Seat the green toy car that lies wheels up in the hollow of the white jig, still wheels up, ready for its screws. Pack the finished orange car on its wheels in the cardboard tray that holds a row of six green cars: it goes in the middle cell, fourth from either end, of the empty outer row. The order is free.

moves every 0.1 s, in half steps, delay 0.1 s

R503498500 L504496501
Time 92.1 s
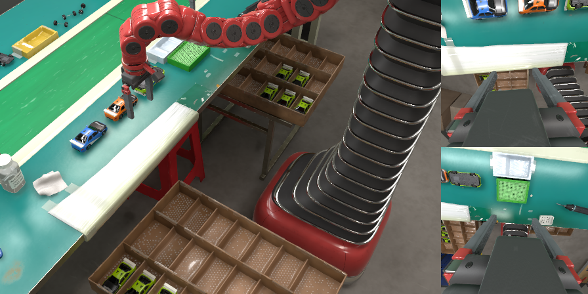C549 R494744619500600500552500585080e540682603 L453762510500600500553500585080e501700519

R502494514502502501500 L502500514502492501500
R501490534503506502500 L501506534500480503494e504514508
R502484565503512505500 L498516564501462506500e510528510
R504478592505518507500 L498526593502444507500e510544510
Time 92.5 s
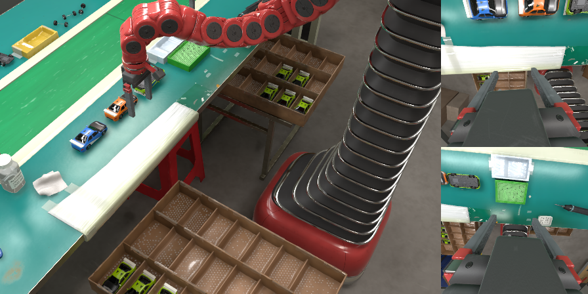C549 R494744622500600501554499584080e540682604 L453763513499600500547500588074e501700519

R505472613508522509500 L496534614503432510500e509554520
R509466627510524510500e504494572 L498540628503422510500
R514464634510524510500e508494577 L496540637504418511500
R522464637510524510500e511494580 L497540640504416511497
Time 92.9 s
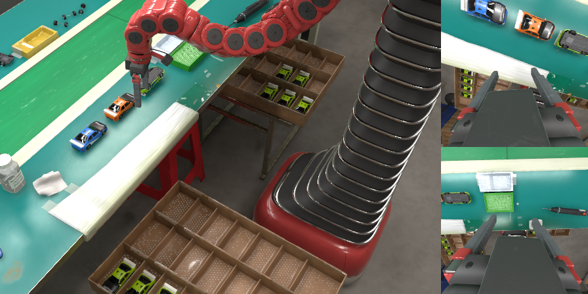C549 R494739640496600505564499577080e540680613 L452769531494600499511502599074e503708522

R526464632510524510500e513494577 L496538637501416511497
R529466622511522509500 L495536636499416512500
R529472602509520507500 L494536633496416512500
R526478579508516506500 L496538634496416512500
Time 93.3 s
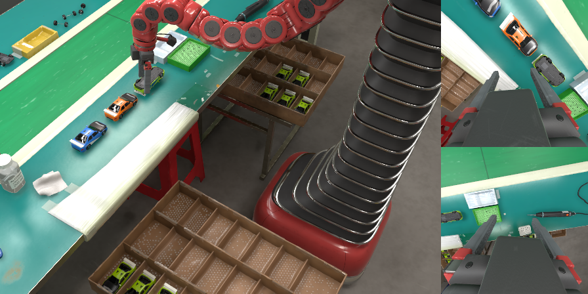C549 R498734661492599512573498568080e543679626 L450776554490599496464500593071e504713538

R519484553 L498538628494420511500
L499534621493424509500
L502528604492436507500
L504522582492450507500
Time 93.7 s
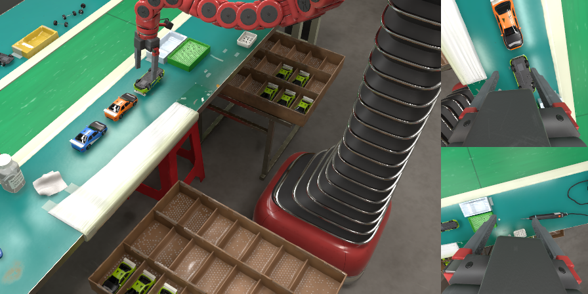C549 R500732670490598515577498564080e545678631 L449783574489599488426500567071e504713564

L505510555493468505500
L503502528
hold
L502496501
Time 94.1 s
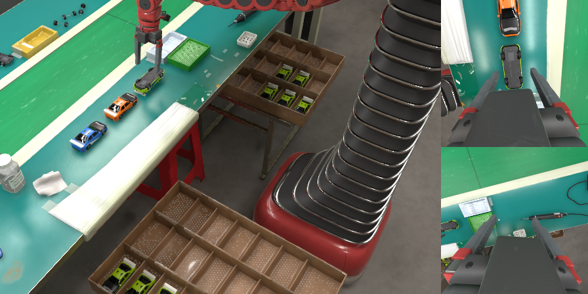C549 R500732670490598515577498564080e545678631 L449785584490598483415501553071e503708581

R503498500
hold
hold
hold
L504496498
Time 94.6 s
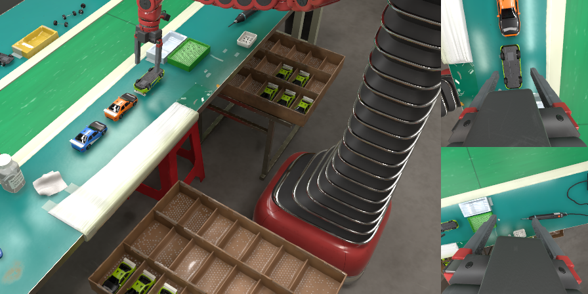C549 R500732670490598515577498564080e545678631 L449785584490598483415500553071e503708581

L505496497
hold
hold
hold
hold
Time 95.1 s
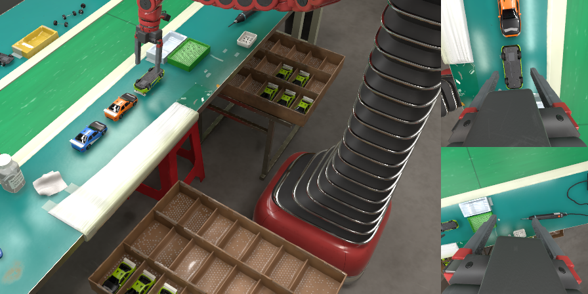C549 R500732670490598515577498564080e545678631 L450785583490598483415500553071e504708581

R502500497
R502502497 L503496500
R504508498e496514502 Le500506500
R503514500e495518503
R503522500e495528503 Le501516498
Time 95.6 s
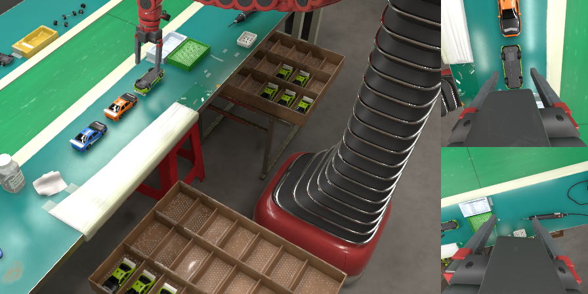C549 R500733670490598515577498564080e545679631 L450785583490598483415500553071e504708581

R502526501e495530503 Le500516500
R503532500e496536502 L504496498e500520500
R503536500e496540502 Le498520499
R503540500e496544502 Le497522500
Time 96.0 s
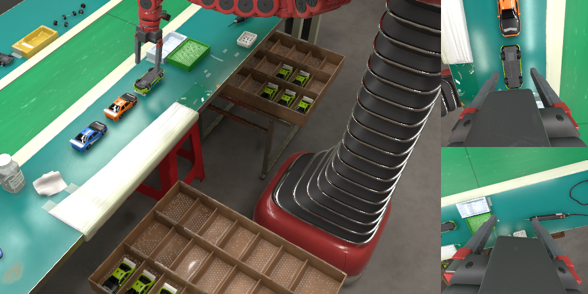C549 R500738670490598515577498564080e545683631 L450785583489598483415500553071e504711580

R503544500e496548502 Le497524500
R503548500e496554502 Le496526502
R503552500e496556502 L503496500e496526502
R503554500e496558502 Le495526503
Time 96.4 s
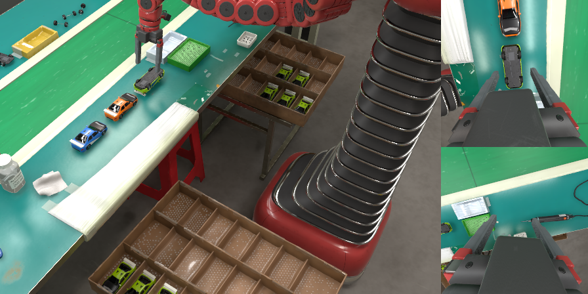C549 R500745670490598515577498564080e544691631 L450785583489598483415500553071e505715580

R503556500e496560502 Le495526503
R501556498e496560502 Le493526505
R501556498e496560502 Le495526506
R503556500e496560502 Le494524508
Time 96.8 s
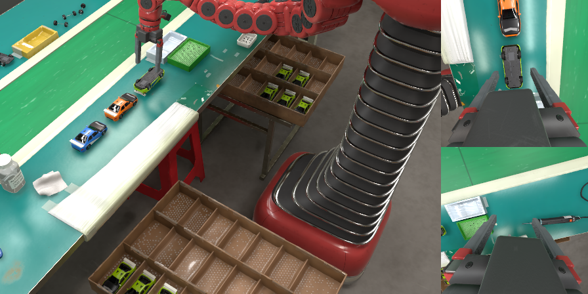C549 R500755670490598515577498564080e545700631 L450784583489598483415500553071e504720580

R503554500e497558500 L504500498e494524508
R503552500e497556500 Le494522508
R503548500e497552500 Le494520508
R503546500e496550502 Le495514509
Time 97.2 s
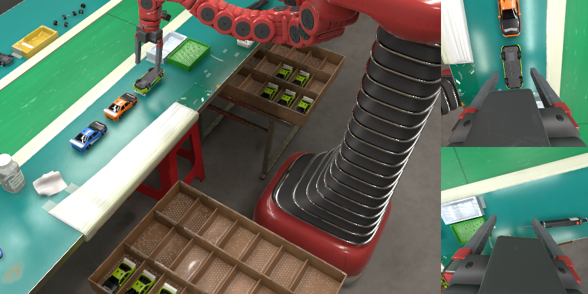C549 R500764670490598515577498564080e544710631 L450785583489598483415500553071e504725580

R503542500e496544502 Le497510513
R501536498e496540502 Le500504516
R501532498e499534502 L503500500
R501526498e496530502 Le501502511
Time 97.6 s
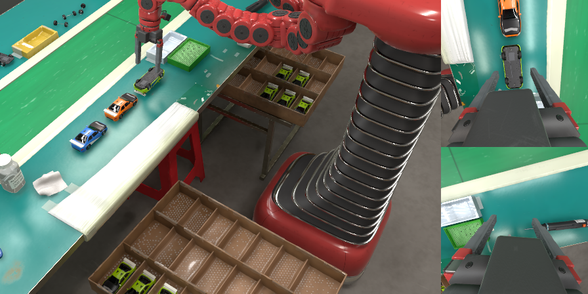C549 R500771670490598515577498564080e544717631 L450785583490598483415500553071e503727582

R503520500e498522503
R504514498e499516502 L503500500
hold
R503502500
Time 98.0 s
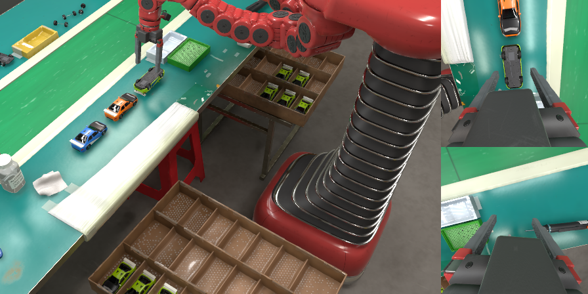C549 R500775670490598515577498564080e545721631 L450785583490598483415500553071e504727583

hold
hold
L505516497e506502505
L506534492502500501500e516502505
L509548492e520498513
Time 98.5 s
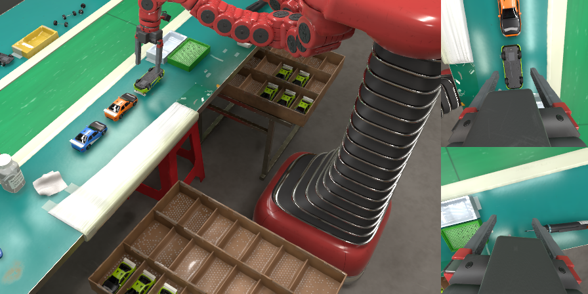C549 R500775670490598515577498564080e545722631 L450786583490598483415500553071e504727583

L508550493e517496514
L507548498e511502511
L503542500e506508505
L503528500
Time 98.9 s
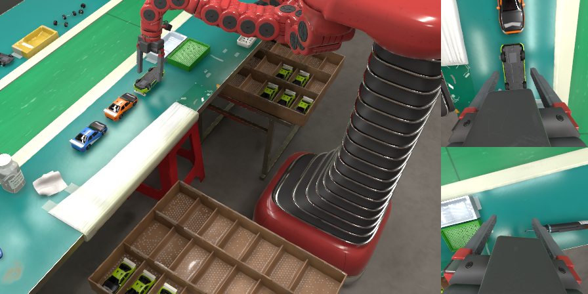C549 R500775670490598515577498564080e545722631 L451795582490598483415500553071e507727585

hold
hold
L503498500500500500460
L503498500500500500460
